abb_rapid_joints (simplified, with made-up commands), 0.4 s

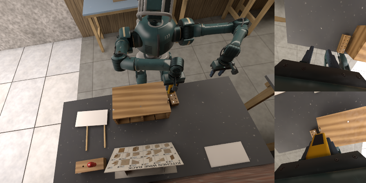R joints 111 8 -89 77 -71 98 71, 453 23 357, 1 -1 -100, 0 -100 1, 42. L joints 127 71 -109 114 -73 100 42, 380 335 317, 0 0 -100, 0 -100 0, 44. Torso joints 429. Base. Camera 862 -168 1105, -49 -2 -87, 11 99 -8
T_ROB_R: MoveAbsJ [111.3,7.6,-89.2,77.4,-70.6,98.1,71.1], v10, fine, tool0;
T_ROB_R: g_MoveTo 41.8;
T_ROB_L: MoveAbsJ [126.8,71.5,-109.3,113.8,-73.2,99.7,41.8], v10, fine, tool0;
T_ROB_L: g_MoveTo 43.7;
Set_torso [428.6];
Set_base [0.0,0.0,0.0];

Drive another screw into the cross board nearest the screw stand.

T_ROB_R: MoveAbsJ [110.7,7.0,-89.6,76.4,-71.2,97.6,70.6], v20, fine, tool0;
T_ROB_R: g_MoveTo 32.2;
Set_base [0.0,-0.1,0.0];
